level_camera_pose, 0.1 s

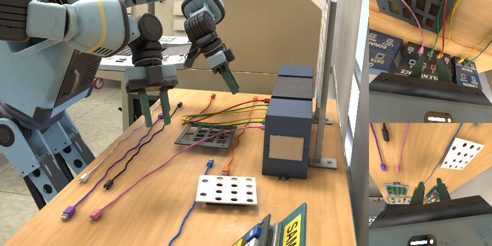R -58 352 1033, 18 87 -47, 94 -1 34, 31. L 150 378 1411, 50 86 -6, 12 0 99, 32. Base. Camera 528, 0 33 94, 100 0 0
R486588508518587453594499534031 L537595603550586494512500599032 B500500500

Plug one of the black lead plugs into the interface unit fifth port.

L532594610550587502496500600032
